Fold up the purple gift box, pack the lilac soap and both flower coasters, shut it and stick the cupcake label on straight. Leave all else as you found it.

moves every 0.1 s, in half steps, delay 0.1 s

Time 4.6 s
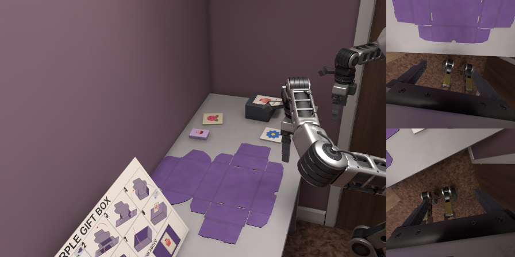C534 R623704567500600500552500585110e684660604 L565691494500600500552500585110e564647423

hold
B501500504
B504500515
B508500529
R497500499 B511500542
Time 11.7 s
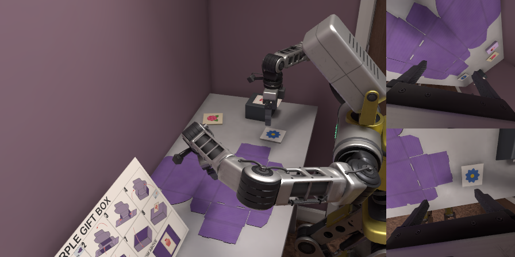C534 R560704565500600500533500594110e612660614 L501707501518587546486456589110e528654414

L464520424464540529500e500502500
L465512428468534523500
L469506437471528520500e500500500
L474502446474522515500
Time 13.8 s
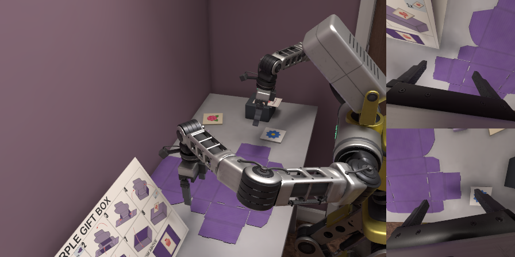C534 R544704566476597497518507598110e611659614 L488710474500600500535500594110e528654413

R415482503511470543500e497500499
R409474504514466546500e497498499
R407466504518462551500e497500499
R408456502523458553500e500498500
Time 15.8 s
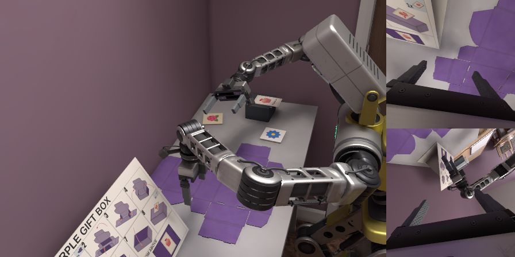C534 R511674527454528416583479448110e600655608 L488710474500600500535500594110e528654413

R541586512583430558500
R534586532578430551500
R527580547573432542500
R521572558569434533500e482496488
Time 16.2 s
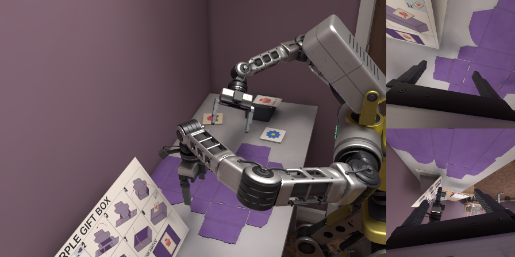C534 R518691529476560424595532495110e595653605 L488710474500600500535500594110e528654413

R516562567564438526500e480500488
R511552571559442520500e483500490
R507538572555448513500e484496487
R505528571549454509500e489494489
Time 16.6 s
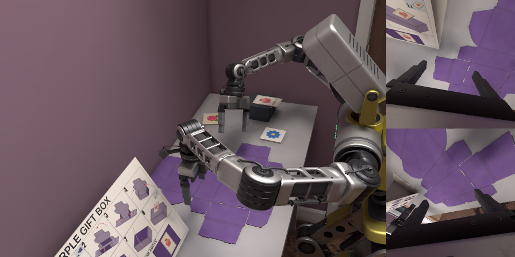C534 R522706546492590457570536561110e591653603 L488710474500600500535500594110e528654413

R503520568543460505500e490496491
R503512561538466502500e491498493
R501508551532470500500e491500493
R500504543527476498500e491500493
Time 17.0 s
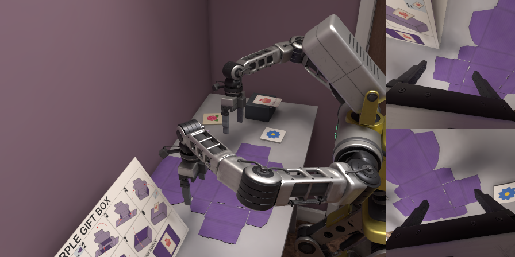C534 R523710560497599485547514587110e589653601 L488710474500600500535500594110e528654413

R501502534521482498500
R501500523514488499500
R501500513508494499500
hold
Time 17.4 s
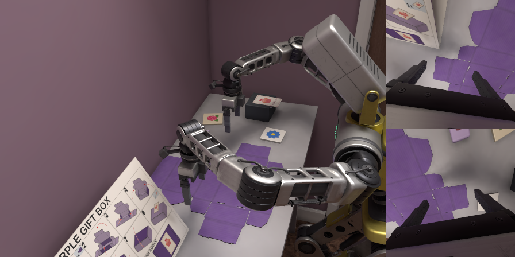C534 R523710567500600499536501593110e588652600 L488710474500600500535500594110e528654413

hold
hold
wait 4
R487538494500500500460 L492538512500500500460
R475574491500500500460 L485574523500500500460
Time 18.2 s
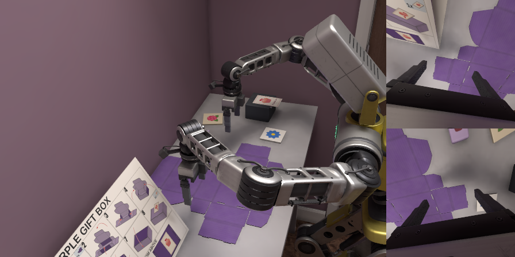C534 R523710567500600500536500593110e588652600 L488710474500600500535500594110e528654413

R474570493500500500460 L485572523500500500460
R485542495500500500460 L493542514500500500460
R495518498500500500460 L498516507501500502460
R497506499500500500460 L499504503500500500460
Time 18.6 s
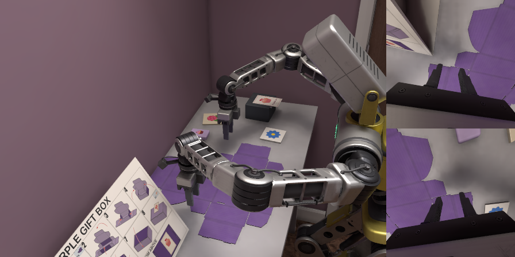C534 R519723565500600500535500593042e582658598 L485723478500600500535500594040e524660418

hold
L500500500
hold
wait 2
R500536500 L500536500
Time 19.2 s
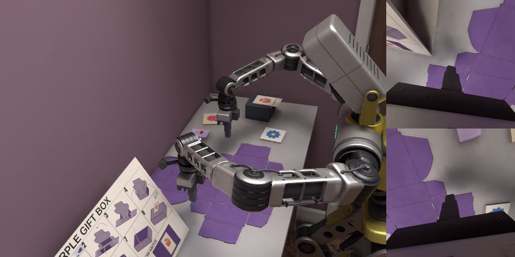C534 R518724565500600500535500594000e582659598 L485724478500600500535500594000e524660418

R500574500 L500572500
R500584500 L500584500
R499570498 L503572501
R499550498 L503552501e496518506
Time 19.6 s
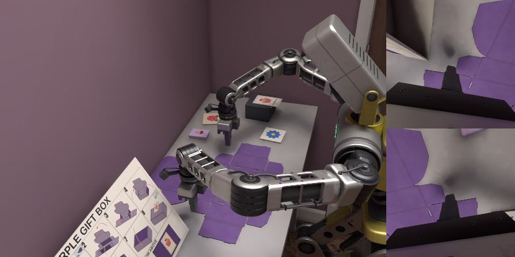C534 R518736565500600500535500593000e580664598 L485736478501600500535500594000e523666419

R500532500 L500532500e498506505
R500516500 L500514500
hold
hold
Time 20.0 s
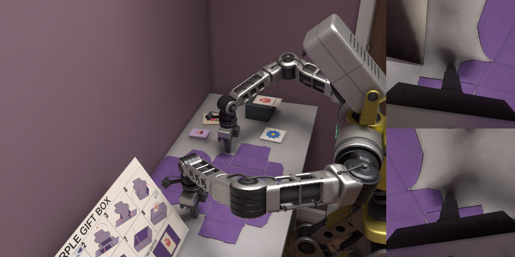C534 R518743565500600500536500593000e579668598 L486743478500600500535500594000e522668420

R502506499 L500506500
R499504498 L501504502
R498502490 L504504509
R495502483 L507504517
R492502480 L510504524
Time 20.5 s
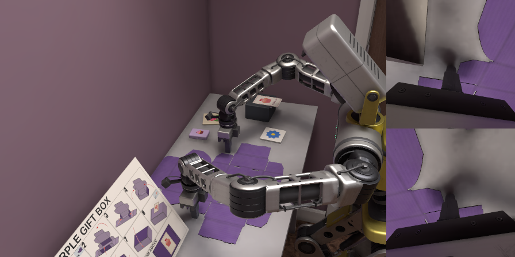C534 R518743565500600500536500593000e579668597 L486743478500600500535500594000e522668420

R493502481 L510502524
R494498485 L507498519
R494490485 L507492519
R493478483 L508480520
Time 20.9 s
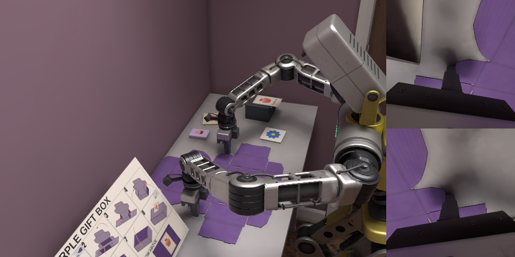C534 R518743563501600502536498593000e577668596 L486743480500600498534502594000e522668422

R493466477 L509466522
R490460470e496476489 L512460530
R490464470 L512462532
R497482486 L506482515
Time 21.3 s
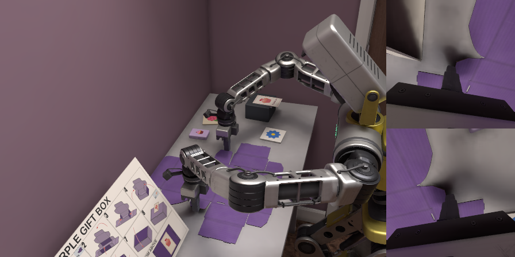C534 R517737561501600502536498593000e577664595 L487737482499600497534503594000e522665422

R503508507 L497508493
R508528520 L495526481
R508532520 L495532481
R504530511 L496530489
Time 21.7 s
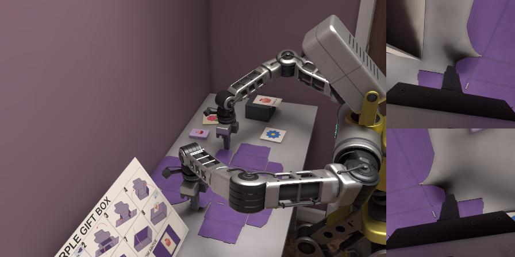C534 R517737562500600500535500594000e578664596 L487737481500600499535501594000e522666421

R499522498 L498524501
R496510491 L504510509
R494498485 L507496517
R493482483 L507482519
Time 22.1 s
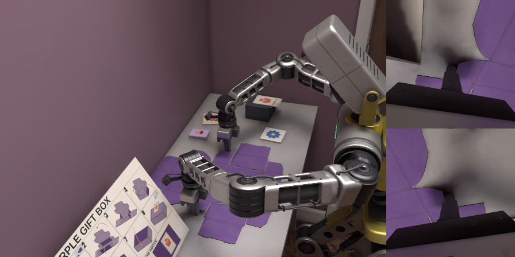C534 R518742563500600500535500594000e578667596 L486742481501600500535500594000e522668421

R491470478 L509472522
R489466472 L511466528e501478513
R489468466 L513468533
R486472460 L515474539
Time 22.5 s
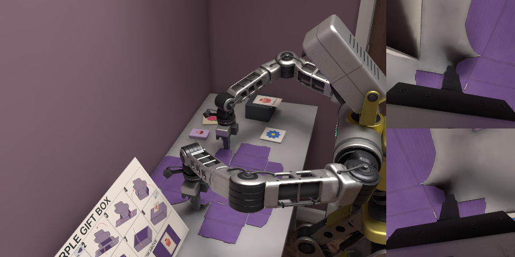C534 R517736560501600501536499593000e577664594 L487736484500600499535501594000e522665423

R485480456 L517480543
R482488455 L516488545
R483492457 L515492544
R484504459 L516504541
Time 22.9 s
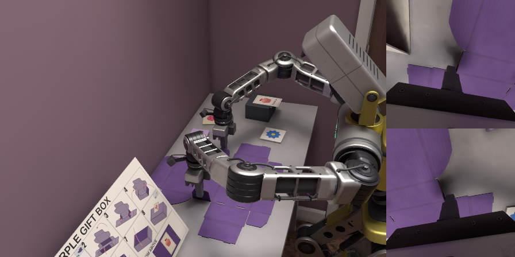C534 R514731552500600500535500594000e573662589 L490731491500600500535500594000e521662429

R485516463 L515516537
R488526468 L511526532
R490532476 L507532523
R494536485 L505536513
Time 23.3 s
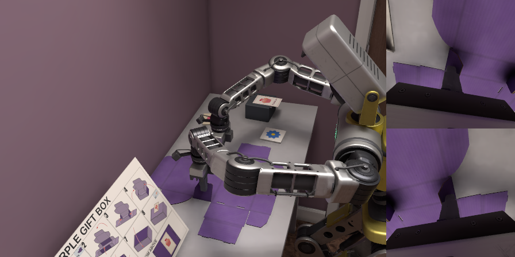C534 R510734543500600500535500594000e568664583 L494734501500600500535500594000e520664435

R497536493e495512493 L503536507
R499522498 L501524504
hold
R501502502
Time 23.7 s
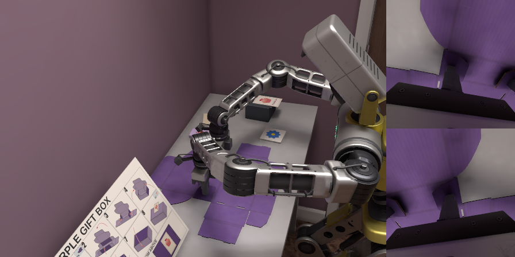C534 R509740541500600500535500594000e566667581 L495740503500600500535500594000e520667438

hold
hold
hold
R504460509 L496460491
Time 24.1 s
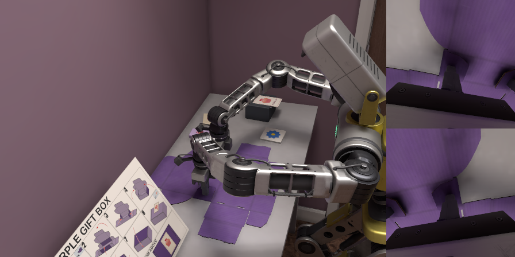C534 R509740541500600500535500593000e566667581 L495740503500600500535500594000e520667438

R509422518 L495422481
R520410522 L501410470e512452465
R534426527 L508426456e515456455
R563456535 L525456432
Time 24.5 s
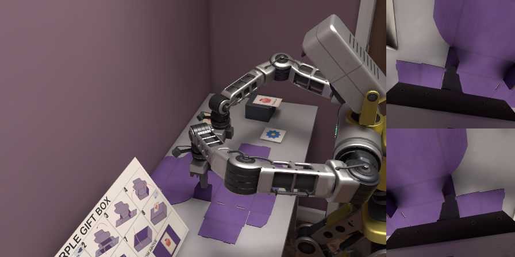C534 R512727544500600500535500594000e570660585 L494727499500600500535500594000e521660433

R591486539 L543486412
R603500539e574484568 L552502404
R606506533 L558506406
R605516516 L570514416
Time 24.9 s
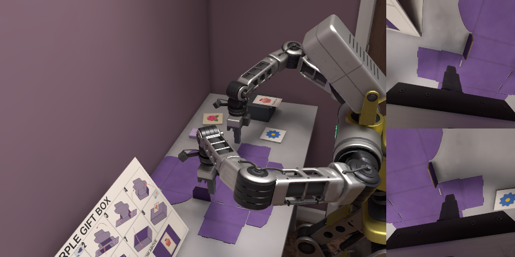C534 R527721551500600500535500594000e584655598 L501722484500600500535500594000e527657414

R607528499 L581526432
R604536480 L589536448e537518436
R594538471 L592540460e532516451
R570532475 L571532472
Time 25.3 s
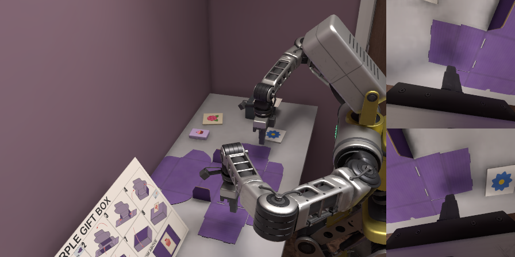C534 R550726553499600500535500594000e597656607 L517726466500600500535500594000e536661396

R544520485 L544520485
R520510492 L519510495
hold
R500500500 L500500500
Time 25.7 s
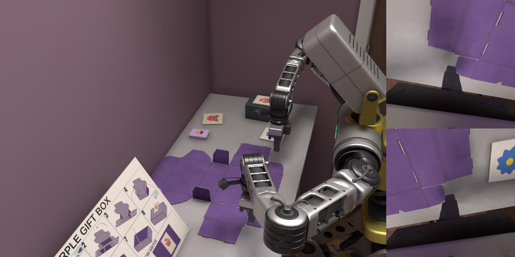C534 R564732548500600500536500593000e598658609 L530732461500600500535500594000e539664391

hold
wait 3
R498500501
hold
hold
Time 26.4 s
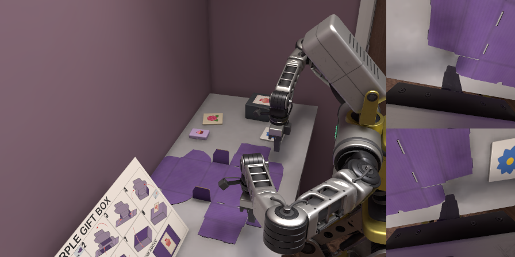C534 R563731548500600500535500593000e598658609 L530732461500600500535500594000e539664391

hold
R500532500e490508497 L499532498
R500562500e481522497 L497562499
R499556498 L498556501
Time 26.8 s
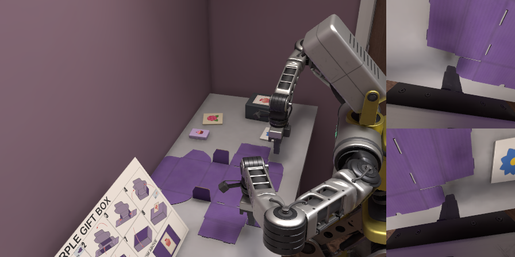C534 R563736548500600500535500594000e598659608 L530736461500600500535500594000e538664391

R499534498 L501534502
R499516498 L501516502
R499506496 L501506504
R496502491 L504502511
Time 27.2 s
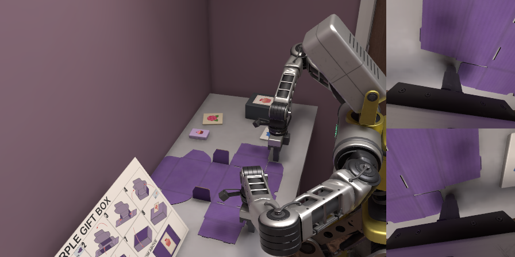C534 R563743548500600500536500593000e594663608 L530743461500600500535500594000e537667392

R493502483 L507502519
R492502480 L508502520
R493502481 L507502519
R493498483 L506498515
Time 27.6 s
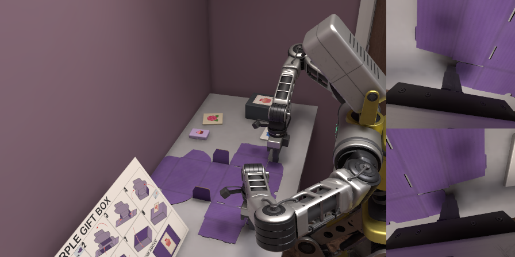C534 R562743546501600502536498593000e592662606 L531743464500600498535502594000e534667395

R493490483 L506492515
R493478481 L507478517
R492468480 L508468520
R489462472 L511462528
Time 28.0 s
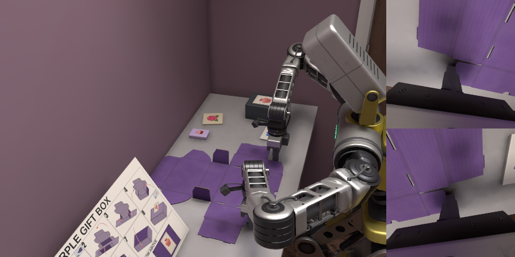C534 R562740545501600503536497593000e591661605 L531740464499600497535503594000e534666396

R488464470 L511464528e496480512
R495482487 L504484511e505490496
R504508509 L496508491e513508480
R508526520 L492526480e515518477
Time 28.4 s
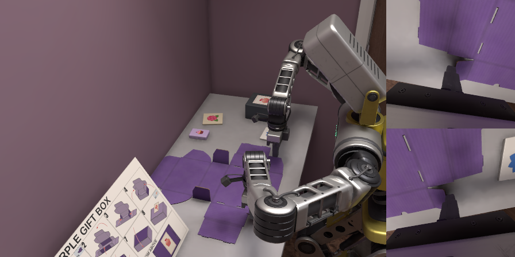C534 R561734543501600502536498593000e591658604 L532734466500600498535502594000e534662397

R508532520 L494534479
R504530509 L497530488
R500524500 L500522500
R496510491e486498491 L502510510
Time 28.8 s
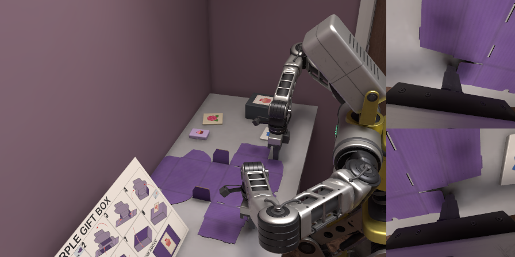C534 R563741547500600500535500594000e594662607 L531741463500600500535500594000e536666393

R493496483 L506498515
R493482483 L507482517
R492472480 L508472520
R490466474 L510468526
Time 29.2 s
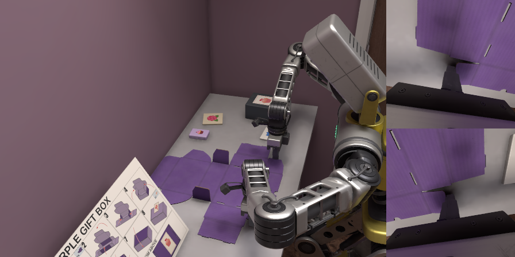C534 R562739544501600501536499593000e591661605 L532739465500600499535501594000e534665396

R488466468 L512468532
R485472461 L515472539
R483480457 L517480543
R483490457 L516488545
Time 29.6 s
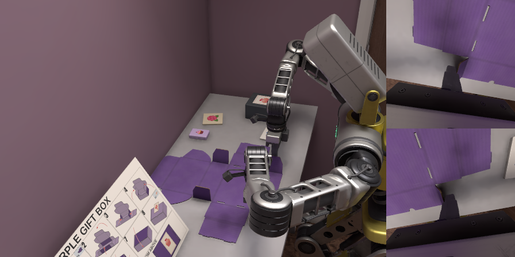C534 R559732538500600500535500594000e588657602 L534732472500600499535501594000e532661400

R485494456e466488464 L515494544e480482547
R486504458 L514504542
R485514463 L515514537
R488524468 L512524532
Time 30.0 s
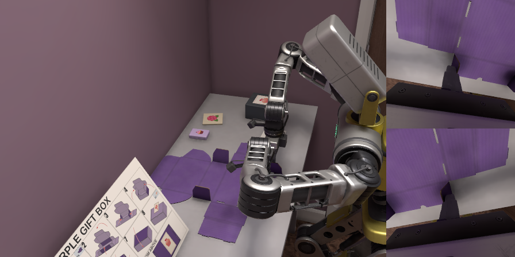C534 R556732529500600500535500594000e580655594 L538732481500600500535500594000e527658411

R490530476 L508530525
R494534485 L505536513
R497536493 L503536507
R499524498 L501522504
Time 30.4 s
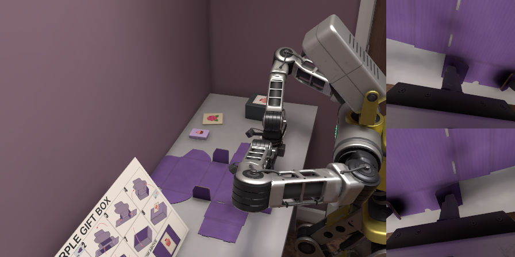C534 R554738524500600500535500593000e574658589 L539739485500600500535500594000e524661418

L500508500
hold
hold
hold
R504456509 L496456489
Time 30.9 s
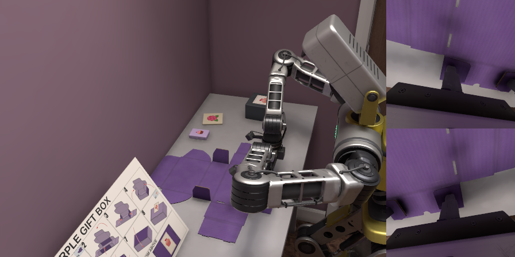C534 R554740524500600500535500594000e573660589 L539740486500600500535500594000e523662419

R507414523 L489414477e526456457
R507410545 L476410462
R505432567 L460432449
R501464594e579492563 L438464430
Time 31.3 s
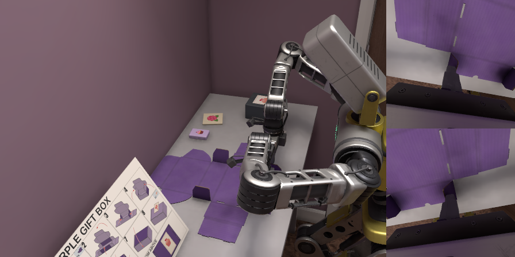C534 R555726529500600500536500593000e581654594 L537726481500600500535500594000e528656411

R496490615 L421490415500502500500
R488510623502496499500 L412510414498506501500
R483524621502490499500 L407524418498510501500
R475540617500482500500 L405540428498516501500e517528472
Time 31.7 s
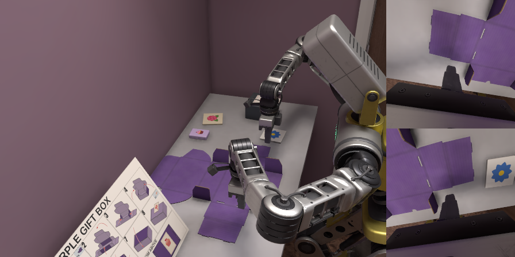C534 R554722553500600500534500594000e599656608 L520722464500600500537499593000e537661394

R471550606500478500500 L409550437498520501500e507518486
R478544580502482499500 L431544456499518503500
R485528549503488501500 L455530473499512503500
R492512523 L478514487
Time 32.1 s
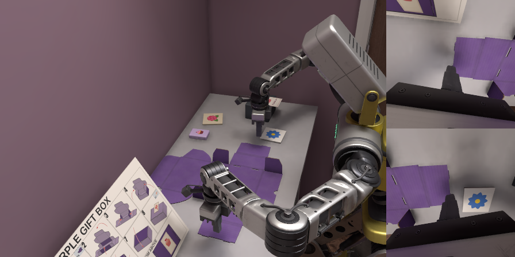C534 R550731573500600499523501597000e609664614 L503730451501600500547500588000e539666390

L492504497500502500500
hold
hold
hold
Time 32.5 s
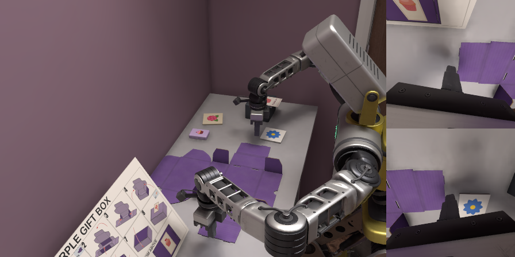C534 R548733578500600500519500598000e609665615 L499733449500600500551500586000e539667390

hold
R499528503e496504500 L501530504
R500554506e494512500 L501556508
R500550504 L500550506
R498530501 L501528504
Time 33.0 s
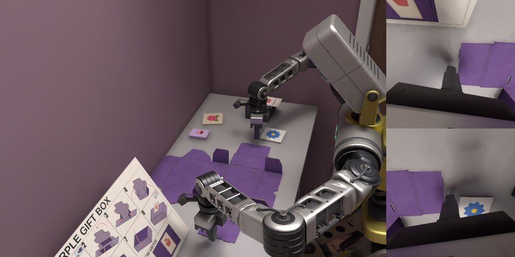C534 R548737578500600500519500598000e608666615 L499737449500600500551500586000e538668391

R499514496 L501514502
R499508496 L501506504
R497502493 L503502507
R494502485 L506502515
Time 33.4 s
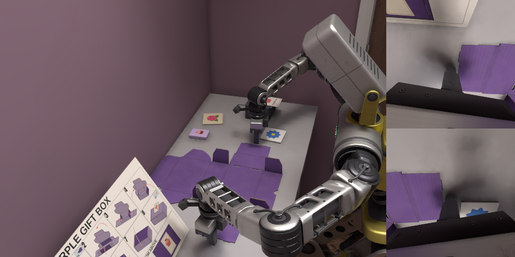C534 R548743578500600500519500598000e607668614 L500743450500600500551500586000e537669392

R495502481 L505502517
R496502484499498503500 L505502513501500502500
R496498489501498514500 L504498509508500514500
R496494489504500531500 L503494512519502527500
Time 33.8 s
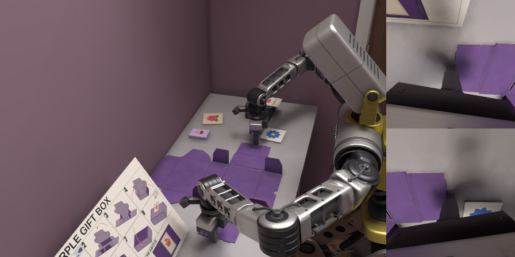C534 R547743576499600501519499598000e605667614 L500743452499600499551501586000e536669393

R496488489506500547500 L503488512526502539500
R495480487507498555500 L503482514531502546500
R494476485507496555500 L504476516532502548500
R493476483505500550500 L506476515528498543500
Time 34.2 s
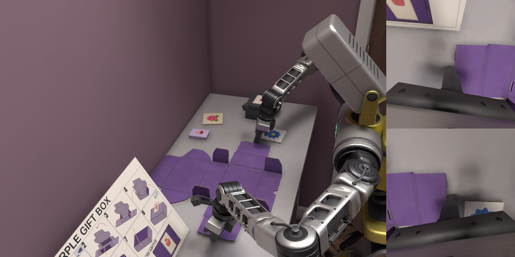C534 R547741576470595508520498598000e616669617 L500741453472595514550502587000e546672382

R495476481502522532500 L508476516517478526500
R498474479501542513500 L511474517507460508500
R497470482499540503500e444478490 L510470515504462500500
R497460482498526501500e455472485 L510460515504474499500
